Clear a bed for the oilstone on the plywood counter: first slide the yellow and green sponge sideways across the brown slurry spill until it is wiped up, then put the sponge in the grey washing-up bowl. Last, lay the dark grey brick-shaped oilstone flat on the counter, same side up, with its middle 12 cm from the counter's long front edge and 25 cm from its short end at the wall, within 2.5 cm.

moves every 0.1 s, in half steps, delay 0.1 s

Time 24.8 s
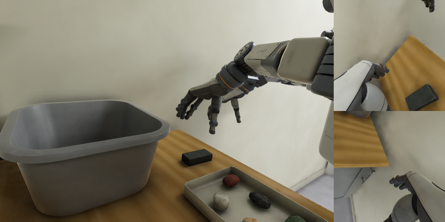C515 R563556443500600499402500521096t515488623i521606624m504606625r487607622l472604602e646509475 L525542382474596491553507416096t515513623i521394624m503394625r487393622l472398604e551499297

hold
hold
hold
hold
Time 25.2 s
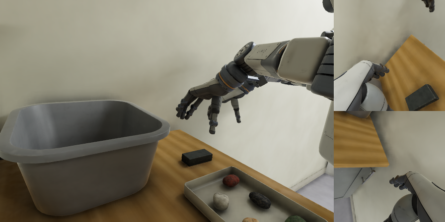C515 R563556443500600499402500521096t515488623i521606624m504606625r487607622l472604602e646509475 L525542382474596491553507416096t515513623i521394624m503394625r487393622l472398604e551499297

hold
hold
hold
hold
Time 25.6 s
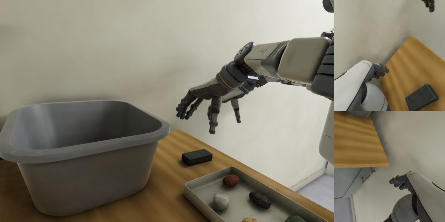C515 R563556443500600499402500521096t515488623i521606624m504606625r487607622l472604602e646509475 L525542382474596491553507416096t515513623i521394624m503394625r487393622l472398604e551499297

done
